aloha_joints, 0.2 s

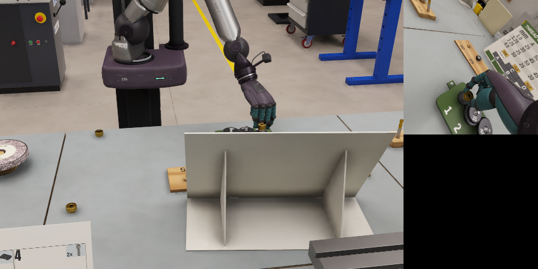R joints -71 38 -24 110 -27 0 52, 400 387 58, 0 0 -100, 85 52 0, 2, tips 3 34 125, 27 57 126, 7 45 69, -10 41 63, -22 41 56. Torso joints 715. Base. Camera 1657 86 699, -88 8 -47, 9 100 0
[-1.233, 0.662, -0.415, 1.921, -0.474, 0.003, 0.904, 0.02, 0.003, 0.034, 0.125, 0.027, 0.057, 0.126, 0.007, 0.045, 0.069, -0.010, 0.041, 0.063, -0.022, 0.041, 0.056, 0.715, 0.000, 0.000, 0.000]

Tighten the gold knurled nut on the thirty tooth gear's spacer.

[-1.233, 0.662, -0.414, 1.921, -0.474, 0.004, 0.905, 0.00, 0.017, 0.044, 0.122, 0.021, 0.046, 0.121, 0.007, 0.045, 0.068, -0.010, 0.041, 0.063, -0.022, 0.041, 0.056, 0.715, 0.000, 0.000, 0.000]
